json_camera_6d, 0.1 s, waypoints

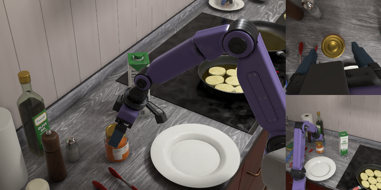R -68 105 1131, -35 68 64, 27 -58 77, 94. Camera 1783, -1 -80 -60
{"arm": {"position": [-0.068, 0.105, 1.131], "rotation": [-0.898, -0.440, -0.018, 0.270, -0.582, 0.767], "gripper": 0.094}}

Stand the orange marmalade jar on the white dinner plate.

{"arm": {"position": [-0.075, 0.118, 1.144], "rotation": [-0.892, -0.451, -0.008, 0.285, -0.577, 0.765], "gripper": 0.094}}
